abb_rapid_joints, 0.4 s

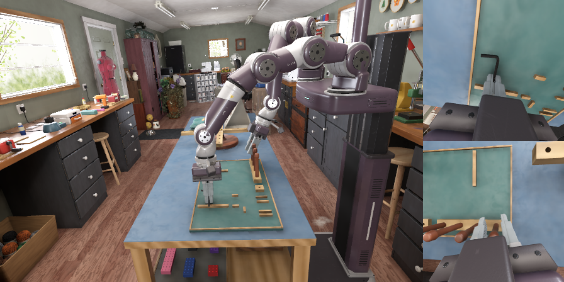R joints -47 39 44 88 51 -19 -15, 386 79 78, 43 8 -90, 18 -98 0, 32. L joints 17 78 11 52 -10 38 -96, 551 363 24, 0 11 -99, -100 -6 -1, 4. Torso joints 872. Base. Camera 466 1061 484, 8 -94 -34, -100 -6 -7
T_ROB_R: MoveAbsJ [-47.4,39.0,44.5,87.7,51.2,-19.5,-15.2], vmax, fine, tool0;
T_ROB_R: g_MoveTo 32.4;
T_ROB_L: MoveAbsJ [17.0,77.8,11.4,51.7,-9.7,37.6,-95.6], vmax, fine, tool0;
T_ROB_L: g_MoveTo 4.2;
Set_torso [871.6];
Set_base [0.0,0.0,0.0];

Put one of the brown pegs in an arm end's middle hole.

T_ROB_R: MoveAbsJ [-47.3,39.1,44.1,87.9,51.6,-19.4,-15.7], vmax, fine, tool0;
T_ROB_R: g_MoveTo 0.4;
T_ROB_L: MoveAbsJ [16.9,78.2,11.4,51.4,-9.8,37.6,-95.5], vmax, fine, tool0;
T_ROB_L: g_MoveTo 0.0;
Set_base [0.0,0.1,0.0];
